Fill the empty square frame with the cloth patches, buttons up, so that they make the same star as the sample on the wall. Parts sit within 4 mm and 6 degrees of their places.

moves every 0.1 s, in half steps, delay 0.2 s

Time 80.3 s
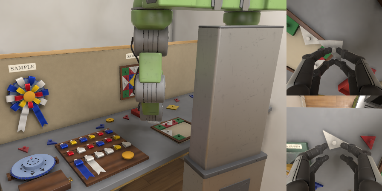C518 R616636582500600500424500435032t518476646i518524646m482524647r482476647e600585507 L516628547499600500402500521008t518511646i518487645m482495647r482506646e509589474

L614510534502494499500
L614512534501494497500
L613510532501494497500
L598510528
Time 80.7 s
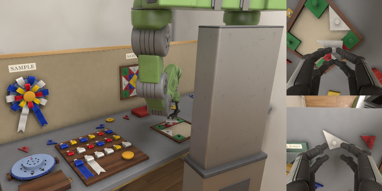C518 R616636582500600500424500435032t518476646i518524646m482524647r482476647e600585507 L542630555499600499401499516008t518511646i518487645m482495647r482506646e518586484

L578510523504496498500
L546508513
L522504505
L504502500501500497500
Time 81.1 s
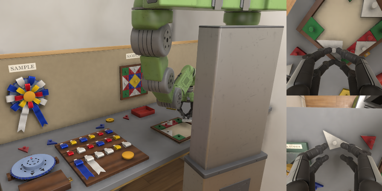C518 R616636582500600500424500435032t518476646i518524646m482524647r482476647e600585507 L564633561499600499401499513008t518511646i518487645m482495647r482506646e529581494

hold
hold
hold
hold
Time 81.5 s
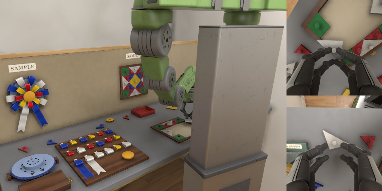C518 R616636582500600500424500435032t518476646i518524646m482524647r482476647e600585507 L567633562500600500401500512008t518511646i518487645m482495647r482506646e530580495

hold
L499498498
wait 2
R497514499t500502500i500498500m500497500r500503500 L497510495
R497528499t500505500i500496500m500495500r500505500 L495522494500498500500
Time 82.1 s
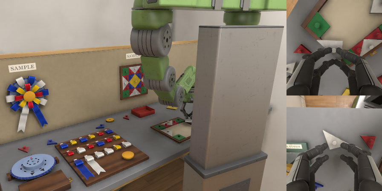C518 R616636582500600500424500435032t518476646i518524646m482524647r482476647e600585507 L567633562500600500401500512008t518511646i518487645m482495647r482506646e530580495

R496526497i500496500m500495500r500505500 L496526495
R499516498t500504500i500496500m500495500r500505500 L499522498
R499508498t500504500i500496500m500495500r500505500 L501518497
R499502498t500504500i500496500m500495500r500505500 L500512496
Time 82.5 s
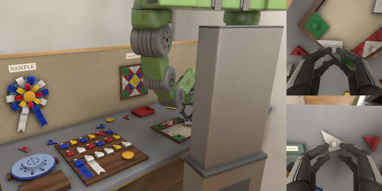C518 R615641582500600500424500435025t518481646i518521646m482520647r482480647e599586507 L566637562500600500401500512008t518511646i518487645m482495647r482506646e530581494

R498500496t500504500i500496500m500495500r500505500 L499506498
Rt500504500i500496500m500495500r500505500 L499504498
Rt500504500i500496500m500495500r500505500 L500502500
Rt500504500i500496500m500495500r500505500
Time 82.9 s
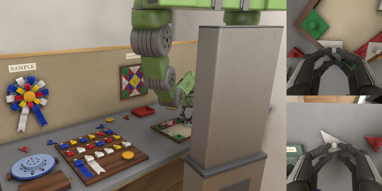C518 R615642582500600500424500435015t518485646i518517646m482514647r482486647e599587507 L566641562500600500401500512008t518511646i518487645m482495647r482506646e530581494

Rt500499500i500501500m500495500r500505500
Rt500499500m500494500r500506500 L499498498
Rt500503499i500496499m500497499r500503499
Rt500509497i500489496m500492495r500508495
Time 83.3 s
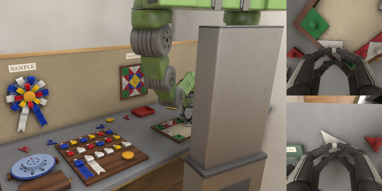C518 R615642582500600500424500435011t518488647i518515647m482509647r482491647e599587507 L566641562500600500401500512008t518511646i518487646m482495647r482506646e530581494

Rt500512495i500483493m500486492r500514492
Rt500512495i500483493m500485492r500514492
Ri500483493m500486493r500514493
hold
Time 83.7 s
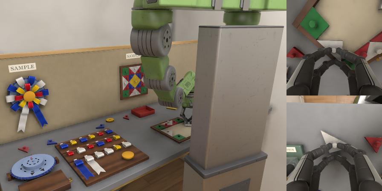C518 R615642582500600500424500435009t518489646i518514646m482506646r482494645e599587507 L566641562500600500401500512008t518511646i518487646m482495647r482506646e530581494

hold
Lt500495498i500507497m500509496r500491496
Lt500499500i500501500m500501500r500499500
Lt500501500i500499500m500499500r500501500
Lt500502500i500499500m500499500r500501500
Lt500502499i500498499m500498499r500502499
Lt500503500i500497500m500498500r500503500
Lt500508501i500491501m500488500r500512500
Lt500510501i500489501m500484500r500515500
Li500492501r500514500
Lt500506500i500497500
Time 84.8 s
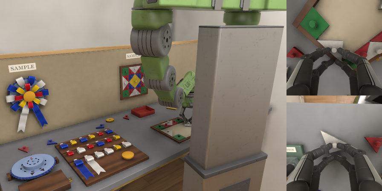C518 R615642582500600500424500435008t518489646i518513646m482506645r482495645e599587507 L567641562500600500401500512019t518516646i518482646m482490647r482511646e530581494

Lt500502500r500503500
hold
R499492498 Lt500499500m500499500
R499480498
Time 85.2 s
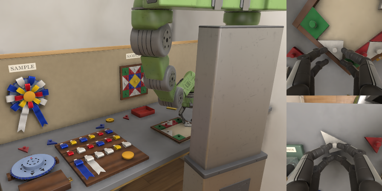C518 R615642582500600500424500435008t518489646i518513646m482506645r482495645e599587507 L566641562500600500401500512034t518525647i518475646m482477647r482524646e530581494

R489464501
R472452507500498500500
R450448515500496500500 L495492498
R427454524500492500500 L490482498
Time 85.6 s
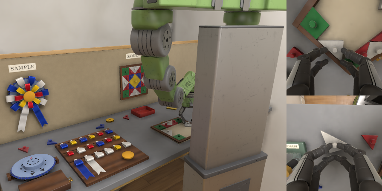C518 R614637583500600500424500435008t518489646i518513646m482506645r482495645e599585507 L567641562500600500401500512033t518524647i518475646m482476647r482524646e530581494

R411466527500492500500 L470466499502496499500i500501500
R403482525498492501500 L444454498502490499500
R405494519498490501500 L417452498503486501500
R411498514501490502500 L394458496503482501500
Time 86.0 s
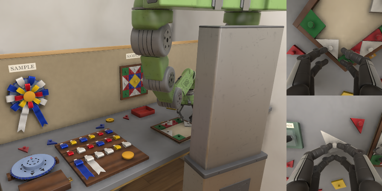C518 R597629588501600500427500431008t518489646i518513646m482506645r482495645e597582512 L562636563500600501400500509033t518524647i518475646m482476647r482524646e528582493

R419498506501490502500 L381472493504480500500
R424498499501490502500 L378486490505478502500
R430498494501490502500 L379494488504478503500
R437496488501490502500 L379498488504480503500
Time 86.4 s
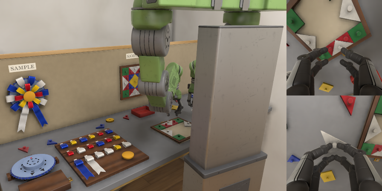C518 R578629592500600499433500426008t518489646i518513646m482506645r482495645e591581517 L539628562501600504400501496032t518524647i518476646m482476647r482524646e519585489

R442498481501490502500 L380500487504480503500
R446498475501490502500 L380500482504478503500
R453500467500490500500 L381498480504478503500
R459500462500490500500 L382498477504478503500
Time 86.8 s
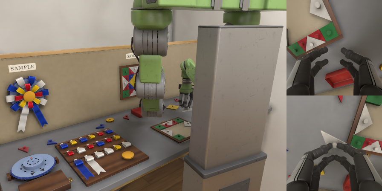C518 R565628589500600500439500421008t518489646i518513646m482506645r482495645e587581517 L513628560499600507402501480032t518524647i518476646m482476647r482524646e509589483

R466502457500490500500 L384498476504480503500
R472502451500490500500 L385498473504480505500
R478504444501490502500 L386498471504478505500
R483506437501492502500 L388498470504478505500
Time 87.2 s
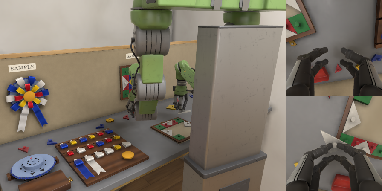C518 R556629581500600500445500416008t518489646i518513646m482506645r482495645e586583512 L487628556497599510406501465032t518524647i518476646m482476647r482524646e502590478

R490506429498492501500 L390500466504480505500
R495508425498490501500 L391500464504480503500
R500508418500490500500 L391498462504478503500
R507508412500490500500 L390496460504478505500
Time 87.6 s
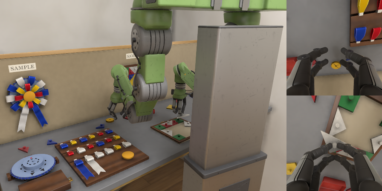C518 R552630567500600500451500413008t518489646i518513646m482506645r482495645e589585502 L462628549493599512413500450032t518524647i518476646m482476647r482524646e496591475

R513508407497490499500 L393498458504480505500
R518508400497490499500 L394498456503480505500
R521506405498492501500 L395500453503478505500
R522506416498492501500e554482443 L397500452503478505500e481500498
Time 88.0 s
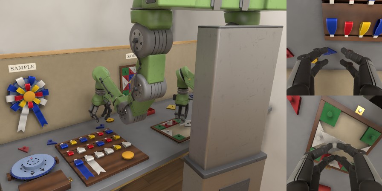C518 R554632547500600500458500409008t518489646i518513646m482506645r482495645e597586488 L438628541490598514422501437032t518524647i518476646m482476647r482524646e489591473

R516506437 L398504449503480505500e461500497
R511504463500498500500 L397504448503480505500e458496496
R506502484 L398508445503478505500e459490493
L400508444503478505500
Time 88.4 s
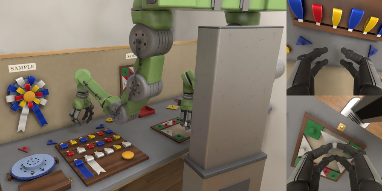C518 R558633531500600500462500408008t518489646i518513646m482506645r482495645e608584475 L414629530485598514433500426032t518524647i518476646m482476647r482524646e480590472

L401508441503480505500
L401508437503480505500
L404508435503478505500
L405508432503478507500
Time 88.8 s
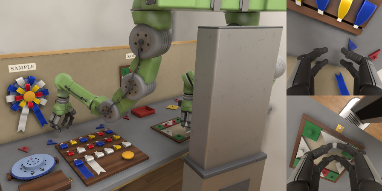C518 R558633530500600500462500407008t518489646i518513646m482506645r482495645e610584474 L391631518480597513445500416032t518524647i518476646m482476647r482524646e470587471

L404508431502480508500
L406508430501480506500
L416506436503480505500
L431504444503484505500
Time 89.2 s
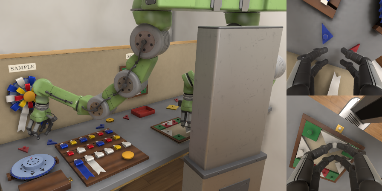C518 R558633530500600500462500407008t518489646i518513646m482506645r482495645e610584474 L369633503474596511459500409032t518524647i518476646m482476647r482524646e459582468

L452502461500488504500
L476500478
L491498491499498503500
hold
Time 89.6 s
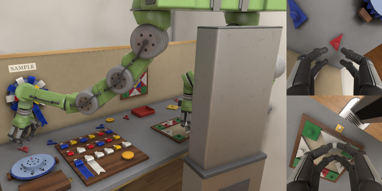C518 R558633530500600500462500407008t518489646i518513646m482506645r482495645e610584474 L355635492471595510470500405032t518524647i518476646m482476647r482524646e448575465

hold
hold
hold
hold
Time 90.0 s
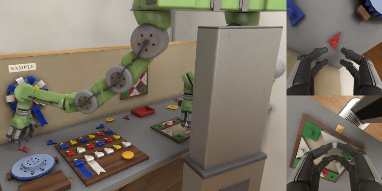C518 R558633530500600500462500407008t518489646i518513646m482506645r482495645e610584474 L355635492470595509470500405032t518524647i518476646m482476647r482524646e447574465

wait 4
R506500499 L507496501
R507502501
hold
hold
R503504501 L504514500t500498500m500502500r500499500
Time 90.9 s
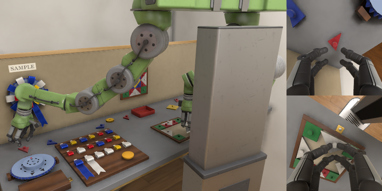C518 R558634530500600500462500407008t518489646i518513646m482506645r482495645e610584474 L355635492470595509470500405032t518524647i518476646m482476647r482524646e448575465

R501508502 L504528500t500495500i500504500m500505500r500496500
R501512502500502500500 L504526500t500495500m500505500
R502514504 L504516498t500495500i500504500m500505500r500496500
R502518504 L504510498t500495500i500504500m500506500r500496500
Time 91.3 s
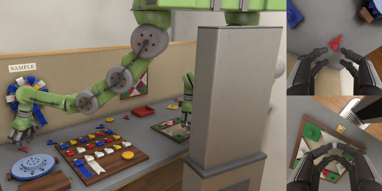C518 R558635531500600500462500407008t518489646i518513646m482506645r482495645e609585474 L356638492471595509470500405029t518522647i518477646m482478647r482523646e448575465

R503522501 Lt500495500i500504500m500505500r500496500
R504518498 Lt500495500i500504500m500506500r500496500
R504512498500500500500 Lt500495500i500504500m500506500r500496500
R503508496 Lt500495500i500504500m500506500r500496500
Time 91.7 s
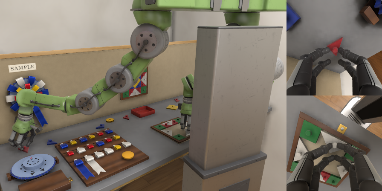C518 R558639531500600500461500408008t518489646i518513646m482506645r482495645e609586474 L356641492470595509470500405018t518515647i518482646m482484647r482518646e448575465

R503504496 Lt500495500i500504500m500506500r500496500
R503502496 Lt500500499i500499500m500506500r500496500
Lr500496500
R504500498 Lr500495500
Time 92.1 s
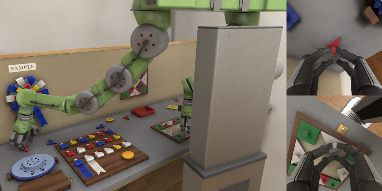C518 R558641531500600500461500408008t518489646i518513646m482506645r482495645e609587474 L356641492470595509470500405010t518511647i518484647m482491647r482513646e448575465

R504500498 Lr500495500
Lr500495500
Li500501500m500502499r500499500
Lt500496499i500507498m500509496r500493497
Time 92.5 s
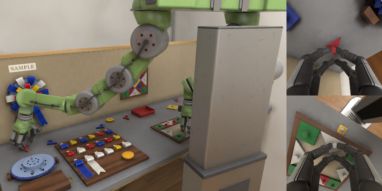C518 R558641531500600500461500408008t518489646i518513646m482506645r482495645e610587474 L356641492470595509470500405012t518512646i518484647m482494647r482509647e448575465

Lt500491496i500514495m500515492r500487493
Lt500489495i500517493m500518490r500484491
Li500515494m500517491r500484492
hold
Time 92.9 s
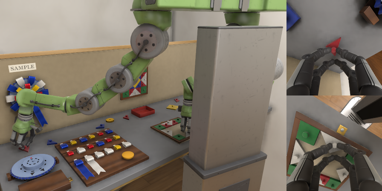C518 R558641531500600500461500408008t518489646i518513646m482506645r482495645e610587474 L356641492470595509470500405009t518511646i518486646m482496647r482507646e448575465

hold
Rt500506498i500491497m500493497r500507497 L504486498
Rt500501500i500499500m500499500r500501500 L507472501
Rt500499500i500501500m500501500r500499500 L519454511500502500500
Rt500498500i500502500m500502500r500499500 L536442525501506497500
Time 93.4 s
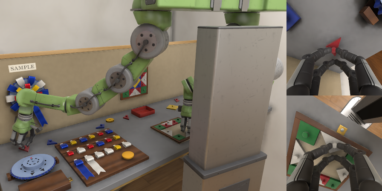C518 R558641531500600500461500408008t518489646i518514646m482506645r482494645e610587474 L356640492470595509470500405008t518510646i518486646m482496646r482507646e448576465

Rt500498499m500502499r500498499 L560442542499512494500
Rt500497500i500503500m500502500r500497500 L582448556495518489500
Rt500491500i500510500m500511500r500488500 L595464563492520484500
R502498499t500490500i500515500m500515501r500485501 L600480565492522479500
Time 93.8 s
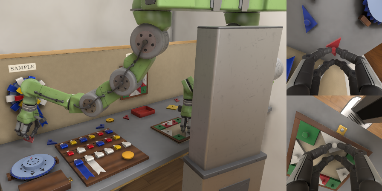C518 R558641531500600500461500408013t518487646i518515646m482508646r482493646e610587474 L363629497472596510466500406008t518510646i518486646m482496646r482507646e453578466

R502488499t500491500i500515500 L604494563490522478500
R502474504500502500500t500496500i500507500 L607500560490522478500
R498460519501504502500t500499500i500498500r500497500 L607502557488522479500
R492452539501508502500i500494500 L608502554489522481500
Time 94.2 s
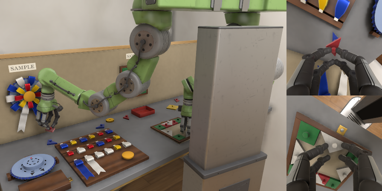C518 R559640531500600500461500408035t518477646i518528646m482521646r482479646e610586474 L384624511486599507451499413008t518510646i518486646m482496646r482507646e460580472

R488456568501516502500i500494500m500501500 L611500551492522488500
R484464592502522504500 L614500547497522493500
R489480605502526504500 L615500545497522495500
R493492610501528502500 L615500540498522496500
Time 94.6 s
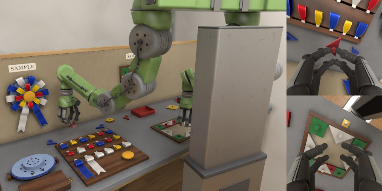C518 R557631539499600500455500411034t518476646i518526646m482524647r482476646e603585480 L408625522498600501438499422008t518510646i518486646m482496646r482507646e469582476

R497498608499528498500 L615500536499522498500
R502500606501526497500 L617500530499520498500
R507500603501528497500 L618500528499520498500
R512500599499528498500 L619502525501522497500
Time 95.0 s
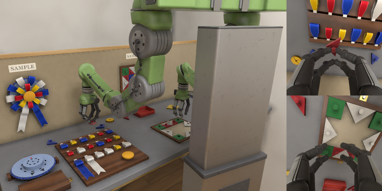C518 R554629563498600500438499422032t518476646i518524646m482524647r482476646e591585497 L432625531499600500426499433008t518510646i518486646m482496646r482507646e481585476

R519498595502528499500 L619504520501522497500
R525500592502528499500 L618506519499522498500
R532500589502528499500 L619506516499522498500
R537500586503528501500e497494539 L619508512502522499500e538496477
